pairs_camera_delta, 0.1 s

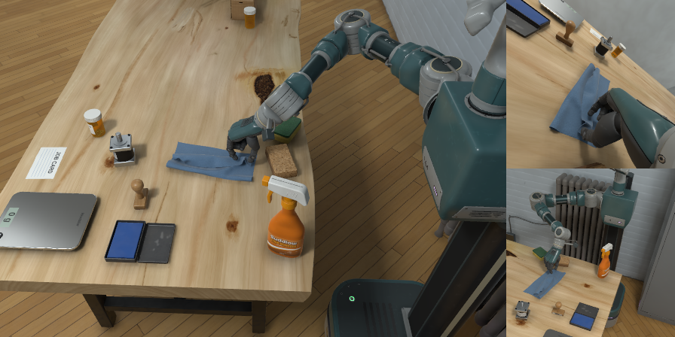R -29 -30 1168, 0 71 71, -97 -16 16, 15, tips 15 26 125, 15 68 126, 7 44 74, -10 40 66, -22 39 59. Camera 841, 0 -70 -71

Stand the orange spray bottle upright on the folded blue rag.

position x=-3 y=-3 z=-3 grip=+1 thumb thumb_x=+0 thumb_y=+0 thumb_z=+0 index index_x=+0 index_y=+0 index_z=+0 middle middle_x=+0 middle_y=+0 middle_z=+0 ring ring_x=+0 ring_y=+0 ring_z=-1 little little_x=+1 little_y=+0 little_z=+0
